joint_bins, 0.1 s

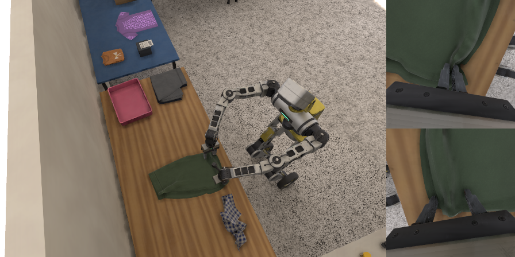R joints 95 19 -110 62 -74 64 -49, 590 -101 801, 13 17 -98, 99 -4 13, 61. L joints 85 2 -87 23 -79 82 -73, 620 73 807, -1 -27 -96, -100 5 -1, 7. Torso joints 295. Base. Camera 974 552 2393, -21 -48 -85, -88 47 -5

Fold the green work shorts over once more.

128 130 128 129 128 128 127 142 128 128 128 128 128 128 128 14 128 128 128 128
